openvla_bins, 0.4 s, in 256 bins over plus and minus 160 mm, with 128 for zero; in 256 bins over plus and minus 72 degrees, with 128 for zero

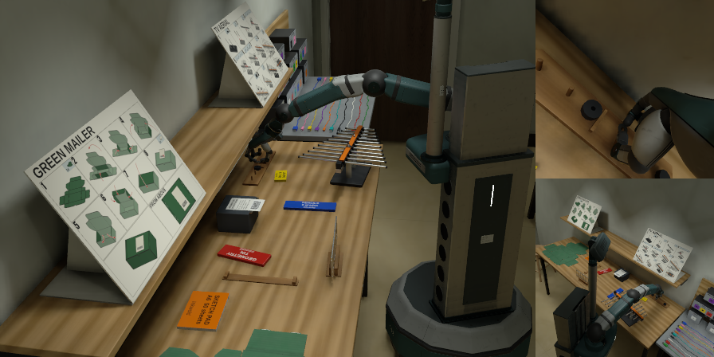R -34 -62 2374, 7 89 45, -97 -4 23, 4, tips 18 34 105, 18 63 108, 7 44 65. Base. Camera 1025, -7 -89 -45

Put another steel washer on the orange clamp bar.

128 116 121 128 128 128 2 128 128 128 128 128 128 128 128 128 128 128 128
